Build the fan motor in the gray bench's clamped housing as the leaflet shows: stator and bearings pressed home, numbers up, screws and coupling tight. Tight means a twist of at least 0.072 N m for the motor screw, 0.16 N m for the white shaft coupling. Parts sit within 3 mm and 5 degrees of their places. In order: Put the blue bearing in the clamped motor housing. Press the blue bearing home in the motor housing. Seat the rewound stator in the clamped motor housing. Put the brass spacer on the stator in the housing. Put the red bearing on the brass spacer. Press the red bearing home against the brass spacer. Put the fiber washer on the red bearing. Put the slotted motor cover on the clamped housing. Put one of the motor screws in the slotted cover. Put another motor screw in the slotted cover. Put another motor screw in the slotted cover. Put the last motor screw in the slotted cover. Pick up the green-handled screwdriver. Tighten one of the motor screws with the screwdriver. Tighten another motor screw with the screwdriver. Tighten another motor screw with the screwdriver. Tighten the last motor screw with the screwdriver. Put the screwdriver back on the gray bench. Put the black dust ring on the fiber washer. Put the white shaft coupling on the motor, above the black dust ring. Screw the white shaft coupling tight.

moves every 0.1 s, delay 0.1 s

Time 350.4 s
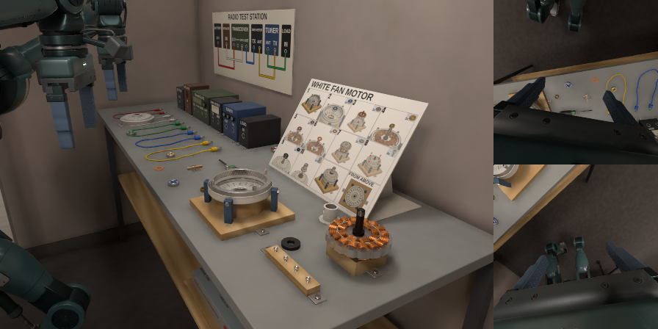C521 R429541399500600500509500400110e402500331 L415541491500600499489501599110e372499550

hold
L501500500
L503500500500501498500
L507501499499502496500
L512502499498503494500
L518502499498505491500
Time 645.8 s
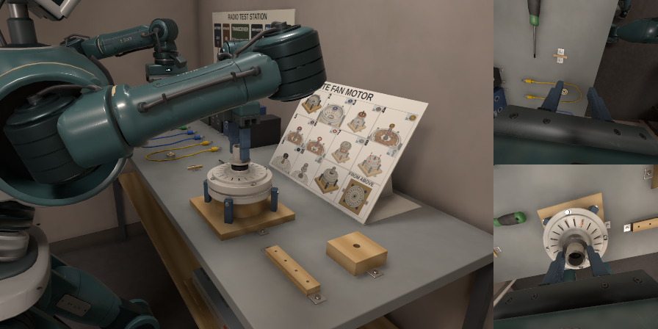C521 R495568449500600500564500424041e513511377 L441557519500600500410500456046e370520536

R501500500500452500460
R500500500500476499500
R500500500
R500500500500499500500
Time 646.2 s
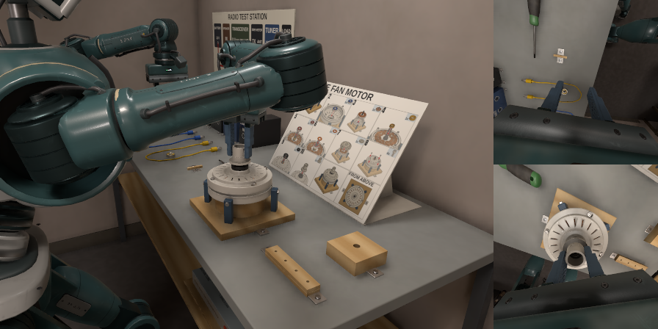C521 R495568449500600500591500458032e514513377 L441557519500600499410500456046e370520536

R500500500500513500500e499495499
R500500500500538500500
R500500500500555501500
R500500500500560501500e497490500
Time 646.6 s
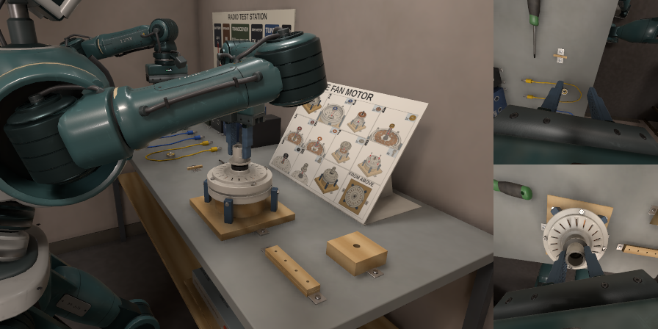C521 R495568449500600500562500422032e513511377 L441557519500600499410500456046e370520536

R500500500500561501500
R500500500500562501500
R500500500500561501500
R500500500500561501500e497490499
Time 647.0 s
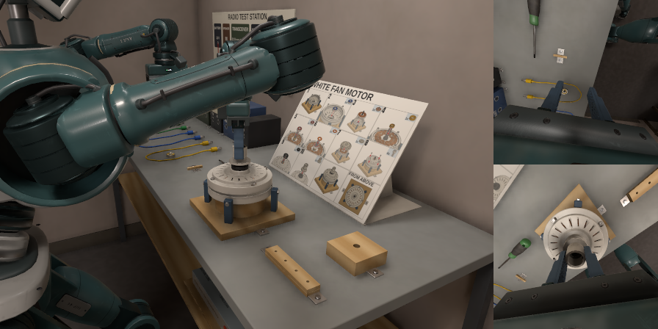C521 R495568450500600500478500403032e512507377 L441557519500600499410500456046e370520536

R500500500500561501500
R500500499500561501500
R500500499500560501500e495487499
R500500499500561501500
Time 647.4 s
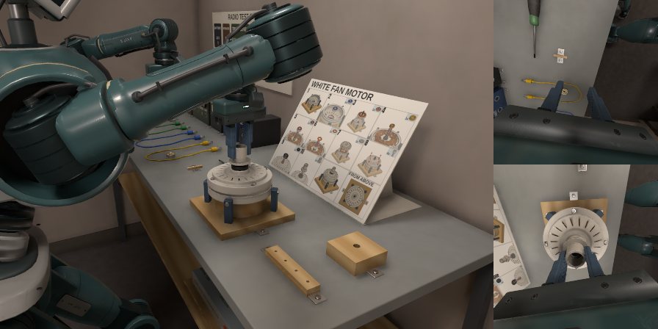C521 R495568450500600500410500457032e510502377 L441557519500600500410500456046e370520536

R500501499500561501500
R500501499500560501500
R500501498499561501500e493485501
R500501498499561501500
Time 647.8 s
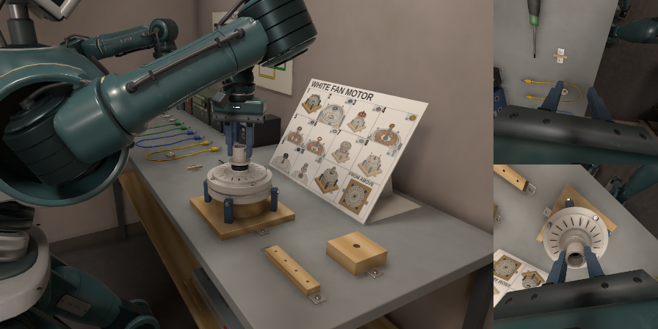C521 R495568450500600501410500544032e507496378 L441557519500600500410500456046e370520536

R500501498500560501500
R500501498500561501500
R500501498500561501500e489484502
R500501498500560501500
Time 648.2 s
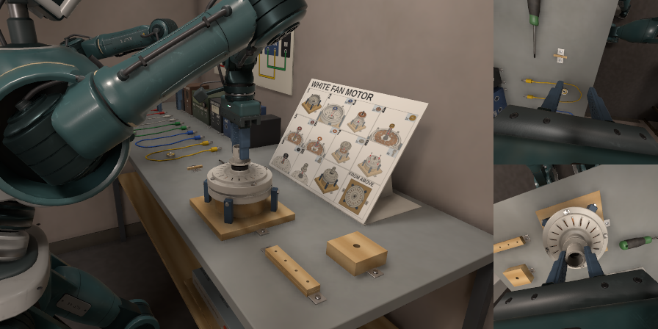C521 R495568450501600501478499598032e503490379 L441557519500600499410500456046e370520536

R500501498500561501500
R499501497500561501500
R500501498500548501500
R500501498500524501500
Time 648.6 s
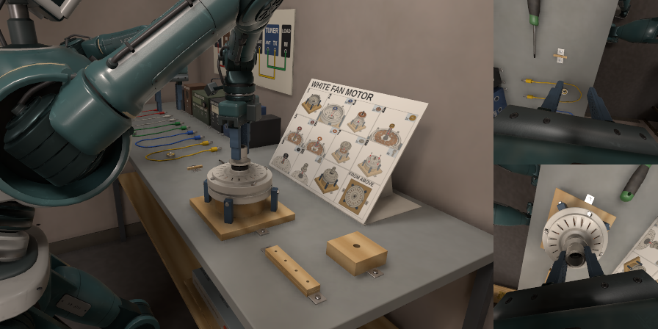C521 R495568450500600501557499582032e498483381 L441557520500600499410500456046e370520536

hold
hold
R500501498500500500510
R500501498500500500509
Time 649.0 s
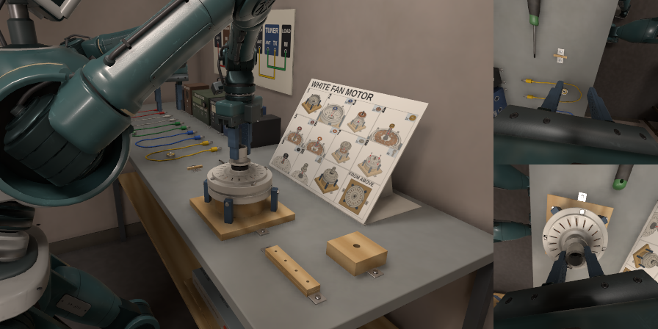C521 R495568449500600501562499579036e497483381 L441557519500600499410500456046e370520536

hold
hold
R500500500500495500500
R500500501500475500500
